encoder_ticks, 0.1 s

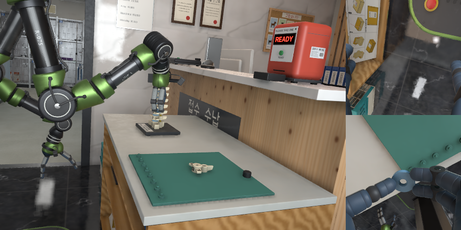R joints 1 7 123 34 -102 134, 498 -169 923, 5 -1 -100, -51 -86 -2, 18, tips 0 -18 129, 12 16 131, -12 18 131. L joints 4 -33 92 0 -85 0, 165 226 548, 24 2 -97, -97 -7 -24, 126, tips 0 75 145, 12 -74 147, -12 -74 147. Torso joints 583. Base. Camera 172 -1076 1118, 38 90 -21, 93 -36 9
2060,2126,3443,2440,888,3577,18,0,-18,129,12,16,131,-12,18,131,2091,1669,3097,2050,1084,2053,126,0,75,145,12,-74,147,-12,-74,147,583,0,0,2048

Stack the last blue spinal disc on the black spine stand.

1962,2196,3418,2426,877,3626,3,0,-14,127,12,14,130,-12,15,130,2092,1669,3097,2050,1084,2052,126,0,75,145,12,-74,147,-12,-74,147,583,0,0,2048
